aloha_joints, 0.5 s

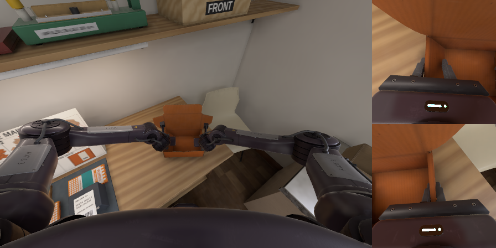R joints 60 34 -97 93 -40 -48 127, 526 -99 24, 52 1 -86, 2 -100 0, 9. L joints 70 35 -107 98 -40 -47 137, 525 111 46, 55 0 -84, 0 -100 0, 42. Torso joints 803. Base. Head 0 52. Camera 128 -1 708, 62 0 -78, 0 -100 0
[1.229, 0.616, -1.869, 1.710, -0.699, -0.820, 2.392, 0.38, 1.054, 0.594, -1.688, 1.619, -0.690, -0.840, 2.216, 0.08, 0.803, 0.000, 0.000, 0.000, -0.001, 0.900]

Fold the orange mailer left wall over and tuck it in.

[1.222, 0.654, -1.881, 1.712, -0.660, -0.811, 2.370, 0.07, 1.050, 0.591, -1.731, 1.610, -0.600, -0.858, 2.179, 0.00, 0.802, 0.000, 0.000, 0.000, -0.001, 0.900]
